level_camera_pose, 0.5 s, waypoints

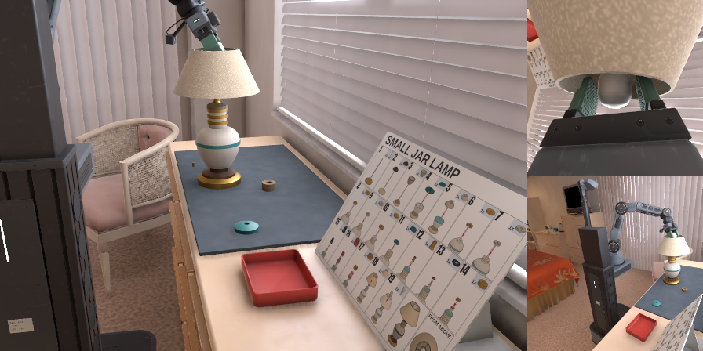R -130 104 1344, 50 86 -15, 6 13 99, 58. Base. Camera 498, 0 33 94, 100 0 0
R467526586550586485506513599058 B500500500

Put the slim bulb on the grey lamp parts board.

R467526586555582484529500596040 B499500500
